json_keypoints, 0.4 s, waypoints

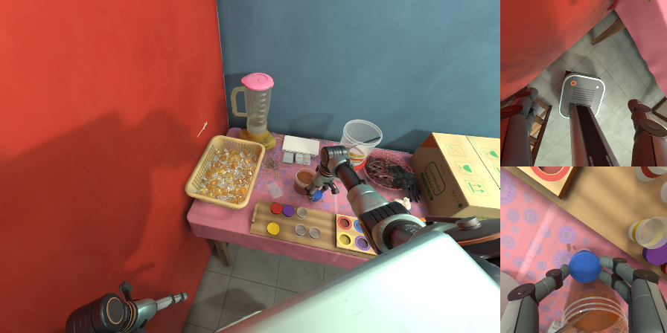R 477 -473 56, 0 0 -100, -4 100 0, 40, tips 0 -28 145, 12 30 146, -12 29 146. L 273 179 130, 6 -19 -98, 17 -97 19, 126, tips 0 75 145, 12 -74 147, -12 -74 147. Base. Camera 123 -29 863, 57 -23 -79, -37 -93 0
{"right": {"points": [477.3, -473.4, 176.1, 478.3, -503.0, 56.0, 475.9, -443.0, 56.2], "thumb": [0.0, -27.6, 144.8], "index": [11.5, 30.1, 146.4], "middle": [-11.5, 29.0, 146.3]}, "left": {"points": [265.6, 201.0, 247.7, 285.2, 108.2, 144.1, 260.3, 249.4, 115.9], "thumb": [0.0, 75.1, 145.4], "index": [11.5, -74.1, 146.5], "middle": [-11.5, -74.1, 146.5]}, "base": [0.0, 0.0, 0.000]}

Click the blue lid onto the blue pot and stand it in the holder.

{"right": {"points": [476.9, -473.7, 168.4, 477.9, -496.2, 48.4, 476.1, -450.9, 48.5], "thumb": [0.0, 0.5, 133.5], "index": [11.5, 6.2, 139.4], "middle": [-11.5, 6.6, 139.4]}, "left": {"points": [265.1, 201.1, 247.8, 284.8, 108.2, 144.2, 259.9, 249.4, 116.0]}, "base": [0.1, -0.1, 0.000]}
